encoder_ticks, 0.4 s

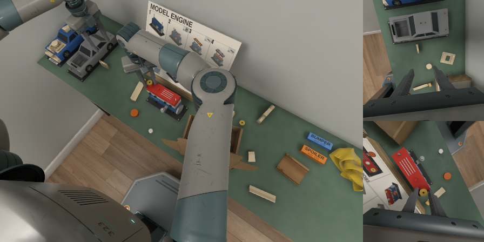R joints 87 -15 -98 66 -90 82 -144, 562 230 992, 0 0 -100, -71 71 0, 34. L joints 86 65 -87 88 -92 89 -71, 607 516 1042, 0 0 -100, 100 -8 0, 64. Torso joints 810. Base. Camera 270 -159 1698, 27 23 -94, 50 -86 -7
3033,1879,937,2801,1020,2984,412,34,3022,2790,1059,3053,1003,3057,1237,64,810,0,0,2048

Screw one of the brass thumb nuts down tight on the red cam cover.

3033,1879,937,2801,1020,2984,613,17,3022,2790,1059,3053,1003,3057,1237,64,810,0,0,2048
